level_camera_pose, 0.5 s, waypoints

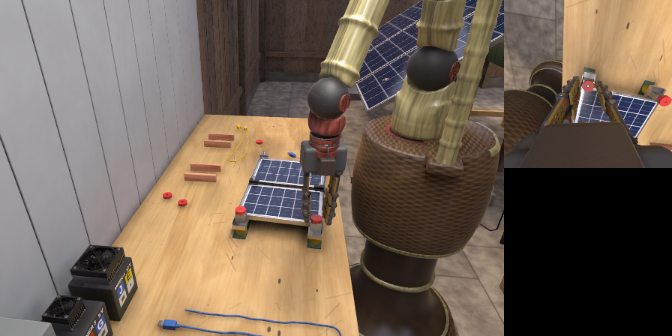R 150 497 697, 0 100 0, -100 0 -5, 35. Base. Camera 584, 0 47 88, 100 1 0
R538624424500600500400500495035 B500500500

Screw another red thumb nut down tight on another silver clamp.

R538624424500600500464500407035
